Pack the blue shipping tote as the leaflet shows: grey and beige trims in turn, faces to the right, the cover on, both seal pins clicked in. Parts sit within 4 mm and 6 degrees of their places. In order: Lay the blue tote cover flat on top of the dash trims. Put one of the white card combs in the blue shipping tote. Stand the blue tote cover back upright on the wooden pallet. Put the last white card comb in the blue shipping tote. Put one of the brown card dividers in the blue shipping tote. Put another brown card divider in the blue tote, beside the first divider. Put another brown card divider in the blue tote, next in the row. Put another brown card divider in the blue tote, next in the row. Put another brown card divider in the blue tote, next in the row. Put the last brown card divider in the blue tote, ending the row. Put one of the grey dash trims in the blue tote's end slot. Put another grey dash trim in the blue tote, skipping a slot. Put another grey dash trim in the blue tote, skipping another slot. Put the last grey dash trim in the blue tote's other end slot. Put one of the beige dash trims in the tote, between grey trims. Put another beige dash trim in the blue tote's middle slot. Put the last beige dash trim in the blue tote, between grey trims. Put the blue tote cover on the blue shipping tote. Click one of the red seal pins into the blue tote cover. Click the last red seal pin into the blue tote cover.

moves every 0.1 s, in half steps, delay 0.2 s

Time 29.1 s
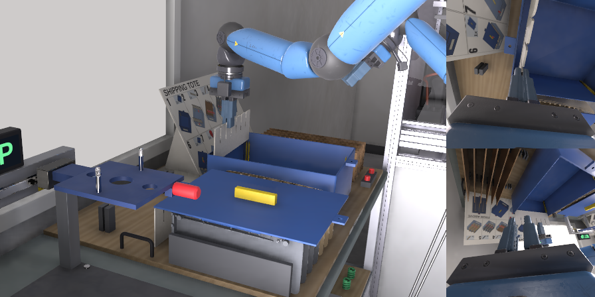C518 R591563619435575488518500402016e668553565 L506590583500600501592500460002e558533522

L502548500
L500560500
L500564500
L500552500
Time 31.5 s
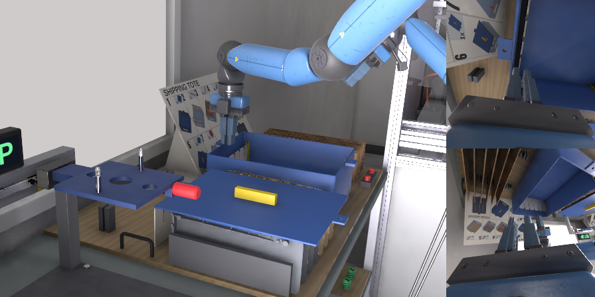C518 R591563619435575488518500402016e668553565 L507595581499600500588501452022e560535520

L517472418481592504540
L518490412479600502540
L518498410475602501529
L516500409473602503500
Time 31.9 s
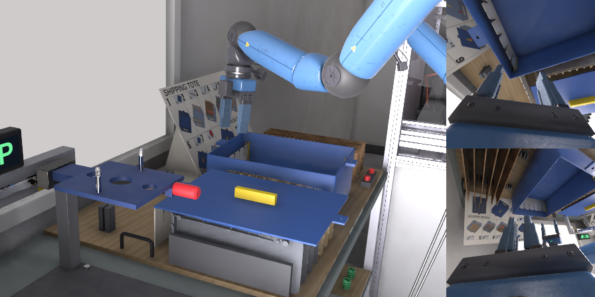C518 R591563619435575488518500402016e668553565 L510587564492599489541494409079e567543511

L516500409469602500500
L518500410466600495500
L518498410461598492500
L518498410458596487500
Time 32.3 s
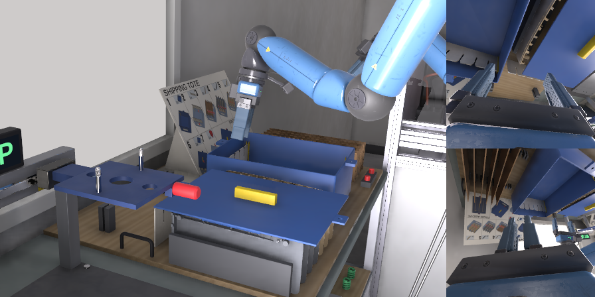C518 R591563619435575488518500402016e668553565 L514587545480596479466473410094e577551499

L518498410455592483500
L518500412451588480500
L518498414450586475500
L517498416450584474500
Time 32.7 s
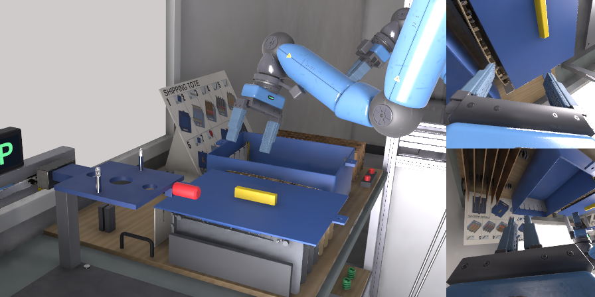C518 R591563619435575488518500402016e668553565 L518586525471590466415460466094e587555488

L516502420453576472500
L515510427455564472500
L512520449464544474500
L508528469476526477500
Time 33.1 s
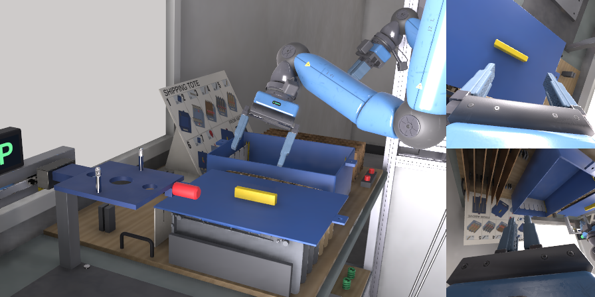C518 R591563619435575488518500402016e668553565 L522587508466582453407479531094e595557478

L506530483486510481500
L504528493491500484500
L502516498494498491500
hold
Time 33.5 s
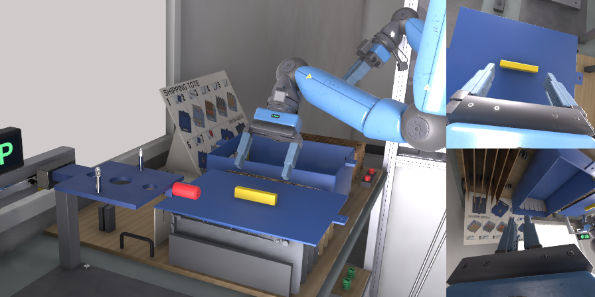C518 R591563619435575488518500402016e668553565 L523593503473580446410498543094e595557478

hold
hold
L497508493
L495518487
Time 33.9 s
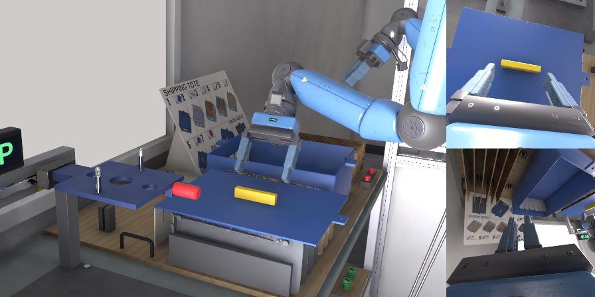C518 R591563619435575488518500402016e668553565 L523594503474580445409500542094e595557479

L490528480
L488534477
L492530480
L495520485
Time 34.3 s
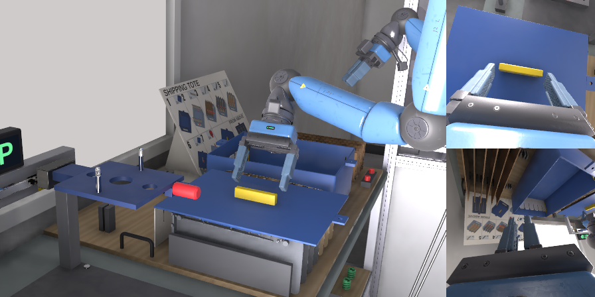C518 R591563619435575488518500402016e668553565 L521600499474580445409500542094e596557478

L497510493
hold
hold
L500498500500502500460
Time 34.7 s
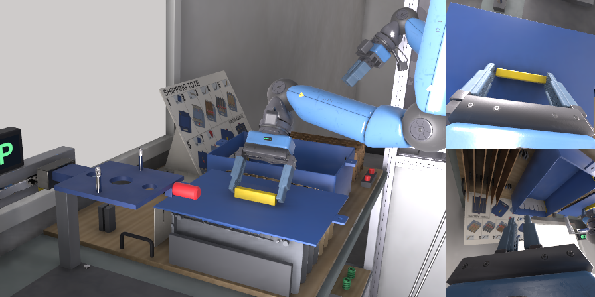C518 R591563619435575488518500402016e668553565 L521603497474580445409500542094e596557477

L500498498500502500460
L500500498500500500460
L500500500500498500460
L500500500500500500490
L500500500500500500490
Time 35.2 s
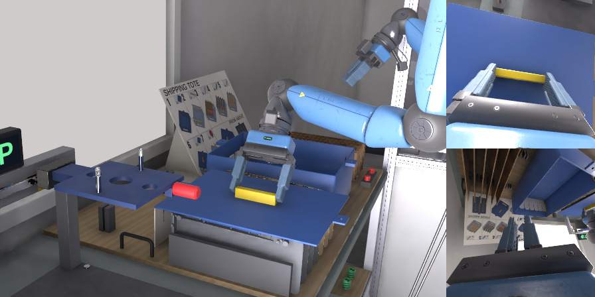C518 R591563619435575488518500402016e668553565 L521603497474580445410500543090e596557477

L500500500500500500490
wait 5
L500482500502500502500
L498458502505502507500
L488424508511502518500
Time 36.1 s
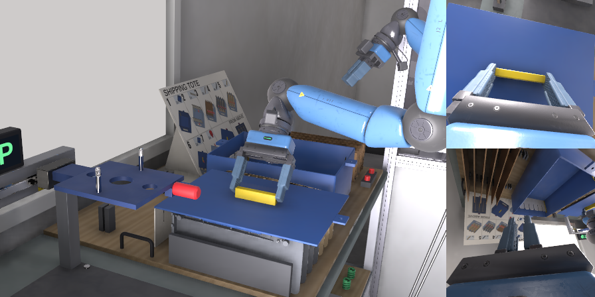C518 R591563619435575488518500402016e668553565 L521602497474580445410500543090e597557477

L478394518520500531500
L466382536534490533500
L450388553547478528500
L435408570558468518500
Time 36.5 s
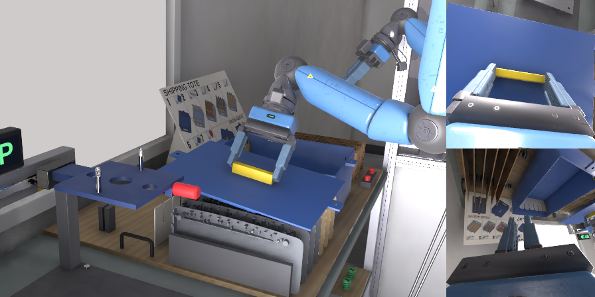C518 R591563619435575488518500402016e668553565 L517584500461581456411479541090e597557476

L424426582564460507500
L419440586566454499500
L420448584564452497500
L418452579564450499500
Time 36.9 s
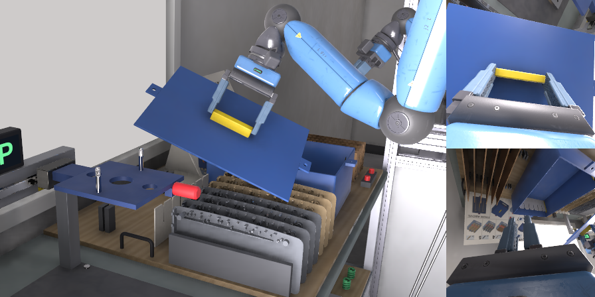C518 R591563619435575488518500402016e668553565 L502565516460590484408460501090e578554489

L415454575563448503500
L407460567561446510500
L401472555560446518500
L405496544554450523500
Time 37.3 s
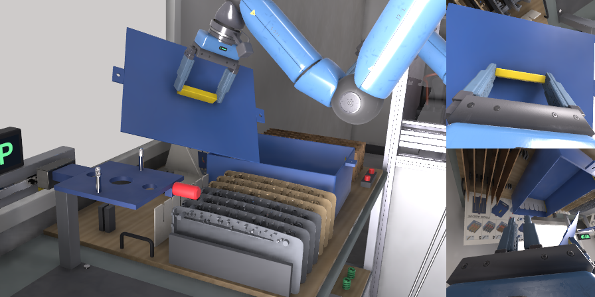C518 R590563619435575488518500402016e668553565 L483555534461591513419473448090e562547495

L413522535550456526500
L429564526545466528500
L447598518538476524500
L471614510525486517500
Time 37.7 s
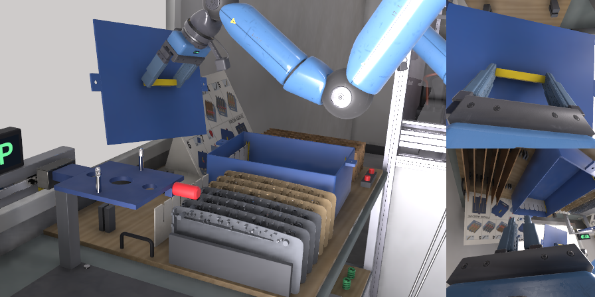C518 R590563619435575488518500402016e668553565 L462557543439573529448491415090e564548492

L489610504514494511500
L500586500505498505500
L502556498
L504526501
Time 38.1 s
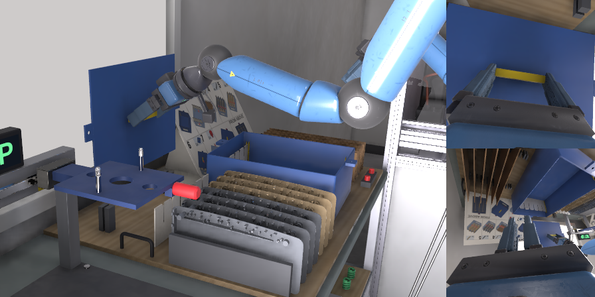C518 R591563619435575488518500402016e668553565 L456580545428561534457501410090e569551489

hold
L504498499
hold
hold
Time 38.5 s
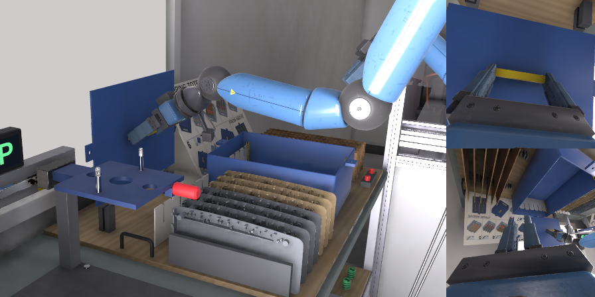C518 R590563619435575488518500402016e668553565 L456586545428561534457500409090e570551489

L500498498502500502500
L500502500
L498510502500500502500
L498512502
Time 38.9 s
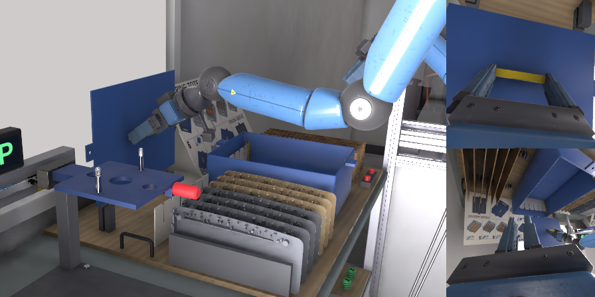C518 R591563619435575488518500402016e668553565 L456586545428560534457501410090e570551489

L500508502
L502504500
L505500497
L507500495
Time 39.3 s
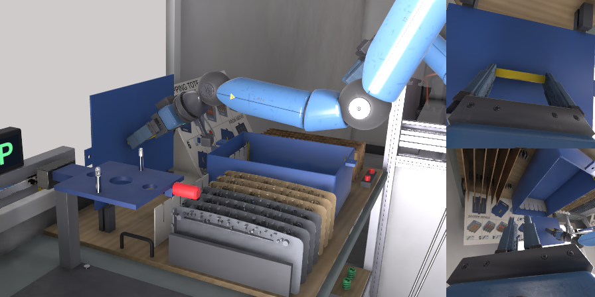C518 R590563619435575488518500402016e668553565 L455589546428560534458500409090e569551490

L507500495
L507500497
L507500497
L504500499
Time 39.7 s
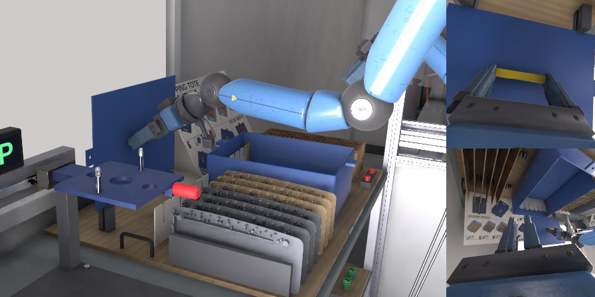C518 R591563619435575488518500402016e668553565 L456589545427560534458500409090e570551489

L500504500
L500502502
hold
L500496500
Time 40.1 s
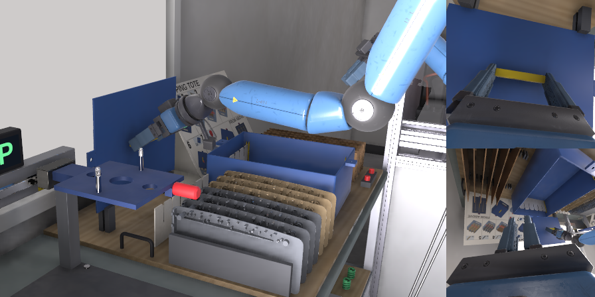C518 R590563619435575488518500402016e668553565 L456590545428560534457500409090e570551489

hold
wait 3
L502494500
hold
L502496498
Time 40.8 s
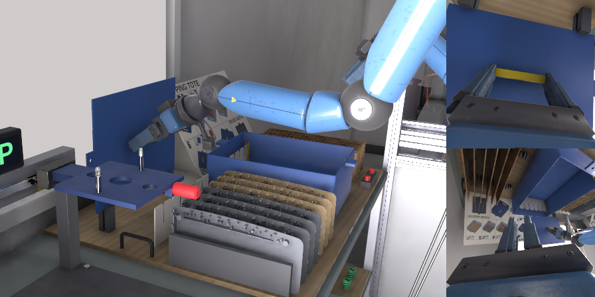C518 R591563619435575488518500402016e668553565 L456590545428560534457500410090e570551489

hold
hold
L502510500
L502524500
L500540500
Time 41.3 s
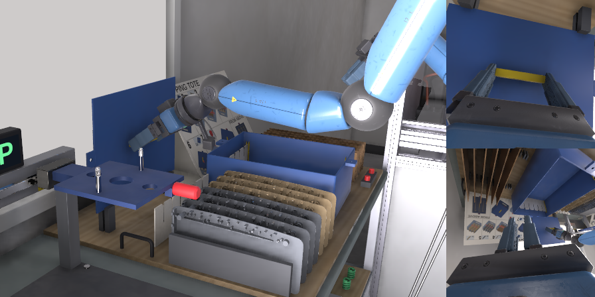C518 R591563619435575488518500402016e668553565 L456590545428560534457500410090e570551489

L500550500
L500544500
L502530500
L502512500
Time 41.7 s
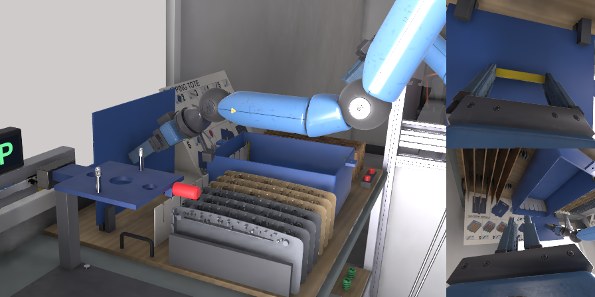C518 R591563619435575488518500402016e668553565 L456600545428560534457500410090e569551490

hold
hold
L500498498500500500510
hold
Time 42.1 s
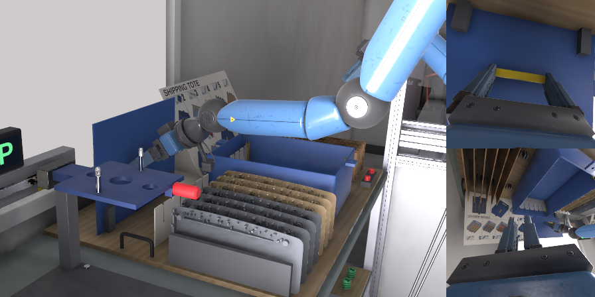C518 R591563619435575488518500402016e668553565 L456603546428560534457500410090e568550490

hold
L502498500
hold
hold
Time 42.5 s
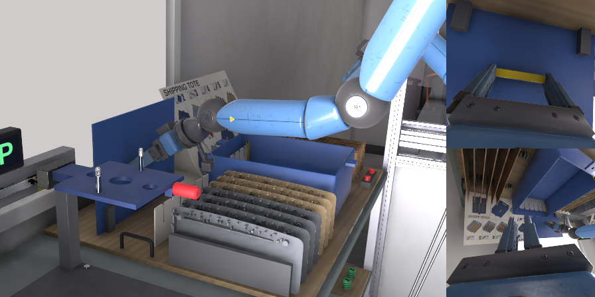C518 R590563619435575488518500402016e668553565 L456603545428560534457500410094e568550490

L502502498
hold
hold
hold
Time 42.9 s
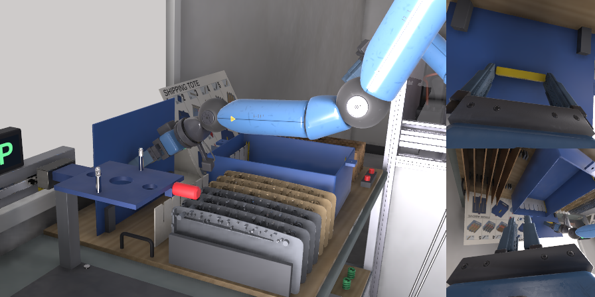C518 R591563619435575488518500402016e668553565 L456603545428560534457500410094e568550490

hold
hold
L500500500
hold
L500500500
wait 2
L511490494
L523482488500500500460
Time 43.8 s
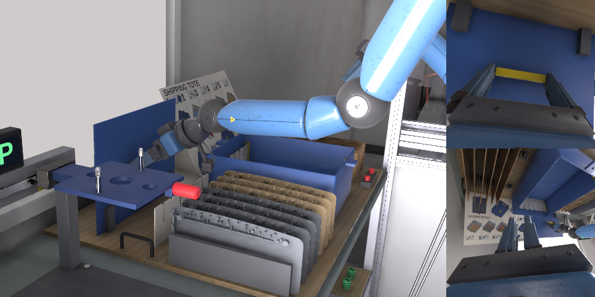C518 R591563619435575488518500402016e668553565 L456603545428560534457500410094e568550490

L528482485506494491460
L526490483515488478460
L525500479524476462500
L526510475532464445460
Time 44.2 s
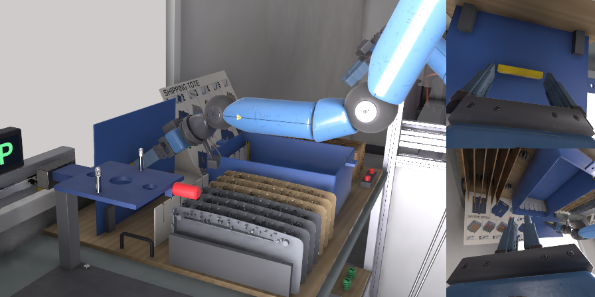C518 R591563619435575488518500402016e668553565 L461600543430563534460505408094e573553487

L528512473534454435460
L531514470531446429460
L533512468527440428473
L533512466521438427500
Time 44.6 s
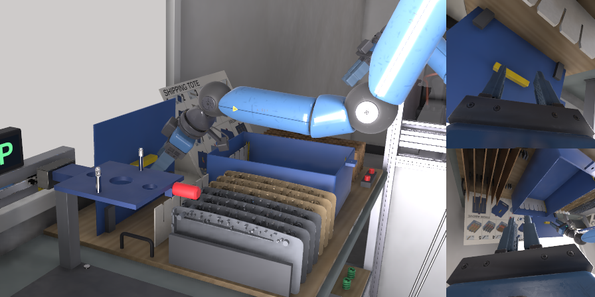C518 R591563619435575488518500402016e668553565 L467603537451581533498537407040e569551487

L533510466515436427500
L533508468508434430500
L533508470501438435500
L528506473498446442500
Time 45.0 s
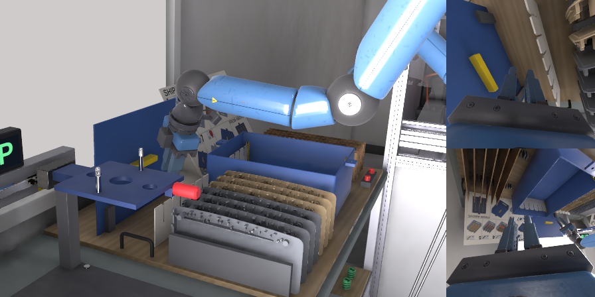C518 R591563619435575488518500402016e668553565 L475605530484594530560533428020e558547488

L520502480496460458500
L513500488495476474500
L505500495497490487500
L502498498
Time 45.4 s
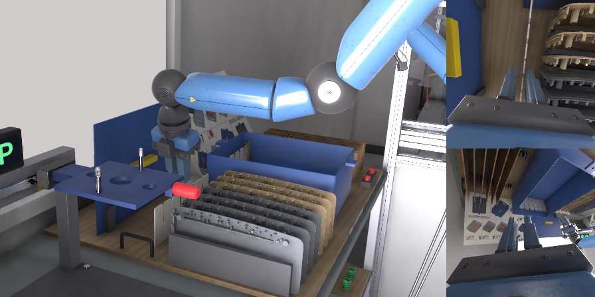C518 R591563619435575488518500402016e668553565 L480606525510596528589504455020e551542488

hold
hold
L500510502
L501520504
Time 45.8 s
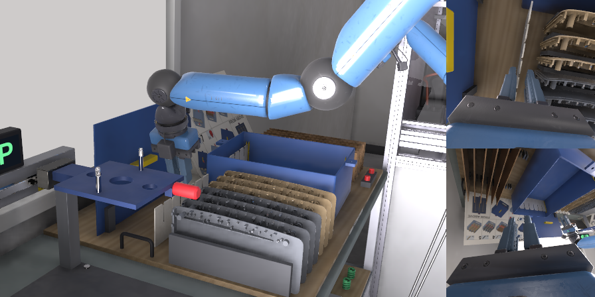C518 R591563619435575488518500402016e668553565 L480606524513595527590500457020e550542488

L505530507
L504538511
L504534509
L503522507
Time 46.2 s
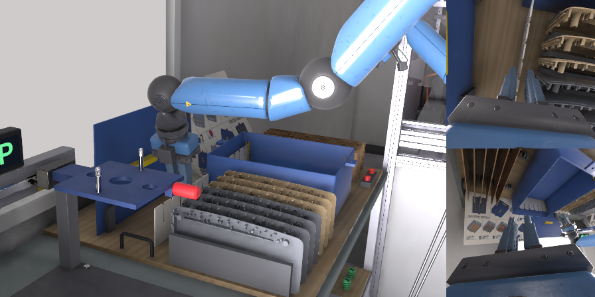C518 R591563619435575488518500402016e668553565 L481612526513595527590500457020e549541489

L504510503
L502502500500498502500
hold
L500500500500500500480
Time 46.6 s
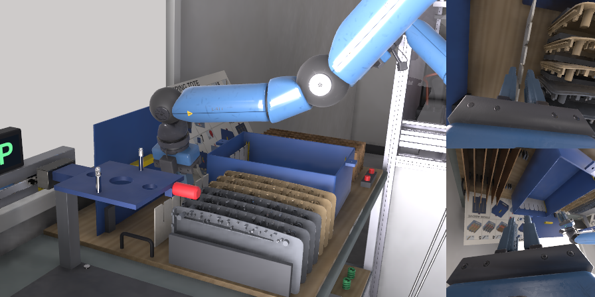C518 R591563619435575488518500402016e668553565 L481616527513595527590500457020e549541489

hold
hold
hold
hold
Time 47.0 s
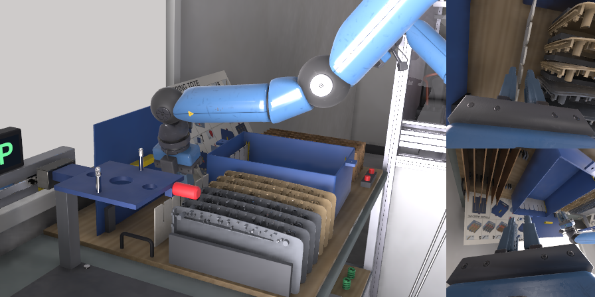C518 R591563619435575488518500402016e668553565 L481616527512596527591500458019e549541489

hold
hold
hold
L500482500
L500460500
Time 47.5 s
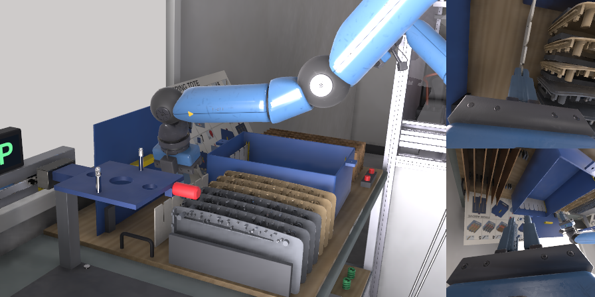C518 R591563619435575488518500402016e668553565 L481616527512596527591500458002e549541489

L500430500
L502400500502500500500
L502382500503500507500
L505374503505498513500
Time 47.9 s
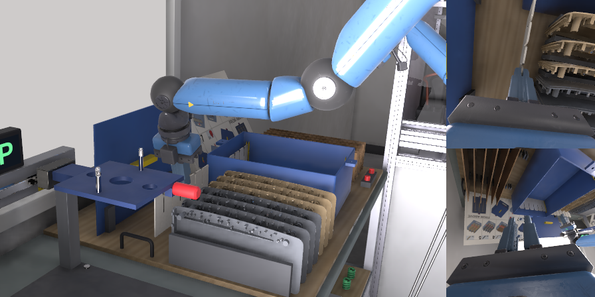C518 R591563619435575488518500402016e668553565 L481604527512596527591501458002e552543489

L522378513509498516500
L544392523511500518500
L577420534509502514500
L603450544507504507500
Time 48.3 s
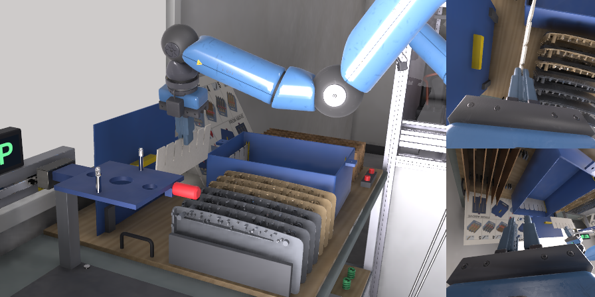C518 R591563619435575488518500402016e668553565 L485578529500595532590513459002e559547488

L617476548506504501500
L623492550505506497500
L625500550505508495500
L624502552505506495500
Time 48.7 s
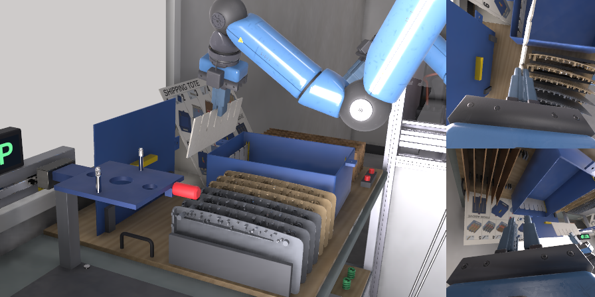C518 R591563619435575488518500402016e668553565 L507568538496593536588520458002e575553487

L625500550505506495500
L626500550506508493500
L626500550504508491500
L625502548500508490500
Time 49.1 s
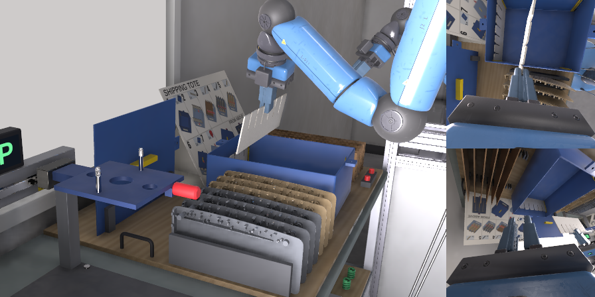C518 R591563619435575488518500402016e668553565 L535568549500592539587519454002e589556483

L623504548498508491500
L617510544496508491500
L595530534490506490500
L569550522484506489500
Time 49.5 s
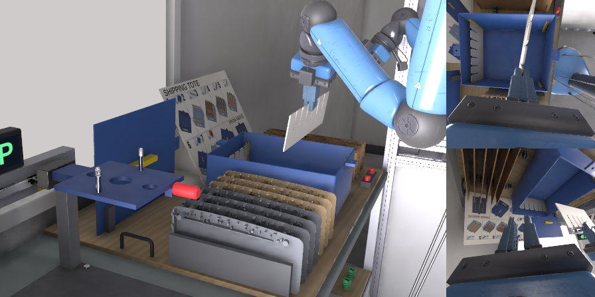C518 R591563619435575488518500402016e668553565 L562569560508592538585514449002e595557481

L539552510484504491500
L514542503487502495500
L502522500492502498500
L500506500
